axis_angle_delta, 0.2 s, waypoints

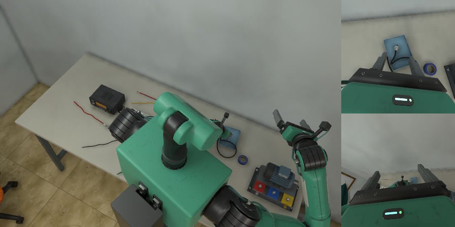R 495 -183 1518, 71 64 -31, 54 -77 -34, 110. L 668 108 919, 62 -7 -78, -10 -99 1, 64. Base. Camera -272 -268 2388, 44 39 -81, 68 -73 2

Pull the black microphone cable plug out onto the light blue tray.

right rotation: -0.77 -0.45 -0.46 0.1
left position: -2.2 0.2 2.5; rotation: -0.92 0.39 0.00 0.2; gripper: 6.8
base: 0.0 0.0 0.0
